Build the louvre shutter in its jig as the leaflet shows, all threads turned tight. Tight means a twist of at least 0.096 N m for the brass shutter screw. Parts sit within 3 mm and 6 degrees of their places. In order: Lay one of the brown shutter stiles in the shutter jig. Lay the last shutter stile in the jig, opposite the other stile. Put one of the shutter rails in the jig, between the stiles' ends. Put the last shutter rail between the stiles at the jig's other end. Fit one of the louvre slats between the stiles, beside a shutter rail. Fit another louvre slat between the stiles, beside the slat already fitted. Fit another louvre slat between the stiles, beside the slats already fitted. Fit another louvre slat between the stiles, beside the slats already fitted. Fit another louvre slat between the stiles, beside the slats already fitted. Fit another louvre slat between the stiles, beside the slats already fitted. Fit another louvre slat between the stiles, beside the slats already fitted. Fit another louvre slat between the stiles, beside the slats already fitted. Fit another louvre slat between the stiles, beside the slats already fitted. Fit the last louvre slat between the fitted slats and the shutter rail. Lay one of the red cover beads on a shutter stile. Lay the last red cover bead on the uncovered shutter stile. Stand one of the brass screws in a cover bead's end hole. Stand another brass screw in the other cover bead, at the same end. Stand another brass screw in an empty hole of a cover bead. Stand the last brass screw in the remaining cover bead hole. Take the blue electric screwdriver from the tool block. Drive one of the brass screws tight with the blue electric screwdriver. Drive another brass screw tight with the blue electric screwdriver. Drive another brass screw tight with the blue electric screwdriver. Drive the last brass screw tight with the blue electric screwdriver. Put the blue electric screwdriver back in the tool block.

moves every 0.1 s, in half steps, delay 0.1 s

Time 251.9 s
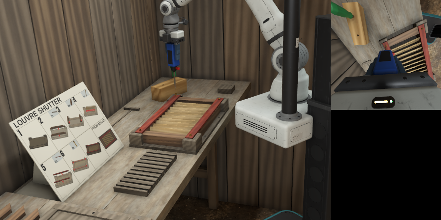C522 R496639745500600500575500434042e564539697

hold
R501510499
R501524499
R501526499
R500520500
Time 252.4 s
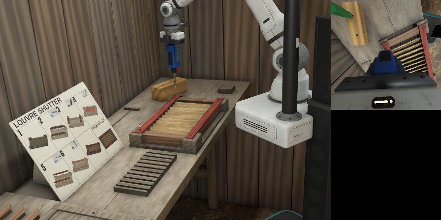C522 R496641745500600500575500434042e563540697

R501514499
R501514499
R500512500
R500512500
